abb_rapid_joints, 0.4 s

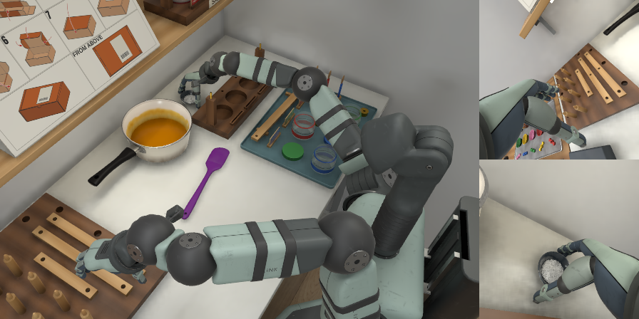R joints 126 39 22 52 32 -25 -21, 657 -489 15, 14 21 -97, 82 -57 -1, 80, tips 13 -7 104, 20 86 105, 5 85 105, -9 34 55. L joints 168 -15 -34 86 -49 -42 23, 513 230 250, 0 0 -100, -100 0 0, 81, tips 13 10 103, 18 -89 104, 3 -89 105, -11 -90 102. Torso joints 557. Base. Camera 225 520 971, 16 -64 -76, -96 -28 3
T_ROB_R: MoveAbsJ [126.1,38.9,22.2,52.5,31.9,-24.7,-21.0], vmax, fine, tool0;
T_ROB_R: g_MoveTo 79.9;
T_ROB_R: Set_thumb [12.7,-6.9,104.3];
T_ROB_R: Set_index [19.8,85.7,105.4];
T_ROB_R: Set_middle [5.2,85.4,105.3];
T_ROB_R: Set_ring [-8.7,33.6,55.5];
T_ROB_L: MoveAbsJ [168.4,-14.6,-34.3,86.1,-49.3,-42.4,22.9], vmax, fine, tool0;
T_ROB_L: g_MoveTo 80.6;
T_ROB_L: Set_thumb [12.6,10.3,103.3];
T_ROB_L: Set_index [17.7,-89.0,104.3];
T_ROB_L: Set_middle [3.4,-89.5,105.3];
T_ROB_L: Set_ring [-10.5,-90.1,102.1];
Set_torso [556.5];
Set_base [0.0,0.0,0.0];

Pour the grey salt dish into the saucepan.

T_ROB_R: MoveAbsJ [126.1,38.8,22.2,52.4,31.9,-24.8,-21.0], vmax, fine, tool0;
T_ROB_R: g_MoveTo 72.9;
T_ROB_R: Set_thumb [12.7,-1.9,104.3];
T_ROB_R: Set_index [19.8,81.7,105.4];
T_ROB_R: Set_middle [5.2,80.4,105.3];
Set_base [-0.1,-0.1,0.0];
